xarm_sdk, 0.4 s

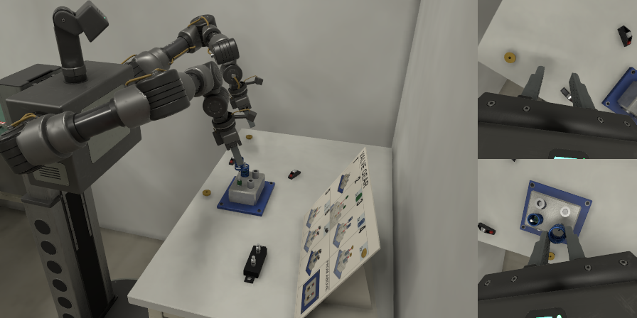R 497 125 161, 26 16 -95, 51 -86 -1, 27. L 446 449 139, 33 13 -94, 38 -92 1, 44. Base. Camera 848 -981 830, -26 83 -50, 95 30 0
right.set_servo_cartesian([496.7, 124.9, 161.4, -179.7, -17.9, 30.4])
right.set_gripper_position(209)
left.set_servo_cartesian([445.7, 449.0, 138.7, 179.7, -20.8, 22.7])
left.set_gripper_position(336)
base.move(0.0, 0.0, 0.0)

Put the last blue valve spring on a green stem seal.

right.set_servo_cartesian([497.1, 125.0, 161.7, -179.7, -17.9, 30.4])
right.set_gripper_position(0)
left.set_servo_cartesian([416.3, 530.4, 91.7, 180.0, -18.9, 31.7])
